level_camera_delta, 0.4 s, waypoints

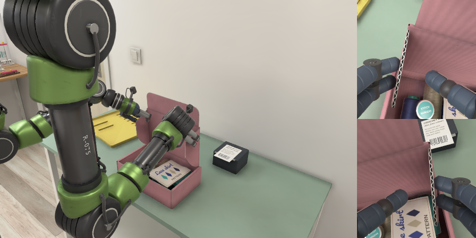R 43 519 891, 39 72 58, 72 15 -68, 28, tips 0 -18 141, 12 26 145, -12 29 145. L -130 520 1025, 46 71 53, 84 -16 -52, 29, tips 0 18 141, 12 -25 145, -12 -29 145. Base. Camera 1553, 1 45 89, 100 -2 0

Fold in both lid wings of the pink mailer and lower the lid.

R501504497497494486483t500508500i500487498m500488499 L497505501513506507482t500492500i500512499m500513499 B500500500
